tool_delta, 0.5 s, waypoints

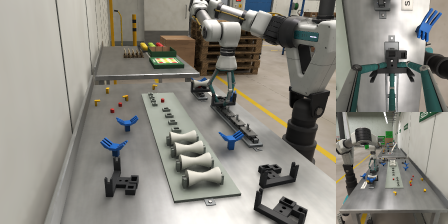R 244 384 1104, 1 100 3, 94 0 -33, 31, tips 0 -23 199, 20 11 199, -17 10 199. Base. Camera 438, 1 37 93, 100 -2 0

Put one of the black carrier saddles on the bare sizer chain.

R500500507500501500485t500508498i490491496m505497498
